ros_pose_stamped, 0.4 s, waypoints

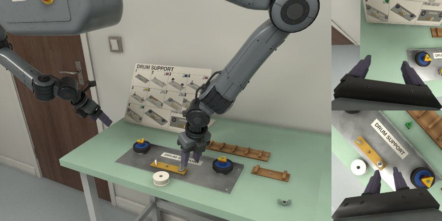R 171 -270 67, 19 26 -95, 81 -59 0, 36. L 250 157 119, 54 -16 -83, -28 -96 0, 85. Base. Camera -599 -604 608, 81 43 -39, 44 -89 -8
right_pose: {position: {x: 0.1712, y: -0.2699, z: 0.0670}, orientation: {x: -0.880, y: -0.445, z: -0.148, w: 0.075}}
right_gripper: {position: 0.0361}
left_pose: {position: {x: 0.2504, y: 0.1567, z: 0.1192}, orientation: {x: 0.947, y: -0.136, z: 0.289, w: 0.043}}
left_gripper: {position: 0.0850}
base: {forward: 0.0000, left: 0.0000, turn_left: 0.000}

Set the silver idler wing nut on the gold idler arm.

right_pose: {position: {x: 0.1650, y: -0.3420, z: 0.0681}, orientation: {x: -0.966, y: -0.225, z: -0.124, w: 0.031}}
left_pose: {position: {x: 0.2503, y: 0.1569, z: 0.1192}, orientation: {x: 0.947, y: -0.136, z: 0.289, w: 0.043}}
base: {forward: 0.0000, left: 0.0001, turn_left: 0.000}
